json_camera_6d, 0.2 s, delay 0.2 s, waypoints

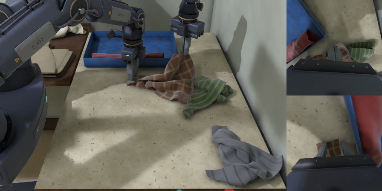R -39 -84 1126, 0 81 58, 31 -55 77, 46. L 155 -165 1098, -1 81 59, 78 38 -50, 3. Base. Camera 611, 0 -81 -59
{"right": {"position": [-0.039, -0.084, 1.126], "rotation": [-0.949, -0.187, 0.253, 0.314, -0.554, 0.771], "gripper": 0.046}, "left": {"position": [0.155, -0.165, 1.098], "rotation": [0.628, -0.455, 0.632, 0.779, 0.376, -0.503], "gripper": 0.003}, "base": [0.000, 0.000, 0.000]}

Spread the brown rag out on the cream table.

{"right": {"position": [-0.039, -0.080, 1.129], "rotation": [-0.949, -0.187, 0.253, 0.315, -0.554, 0.771], "gripper": 0.046}, "left": {"position": [0.155, -0.165, 1.098], "rotation": [0.631, -0.458, 0.626, 0.776, 0.375, -0.507], "gripper": 0.003}, "base": [0.000, 0.000, -0.001]}
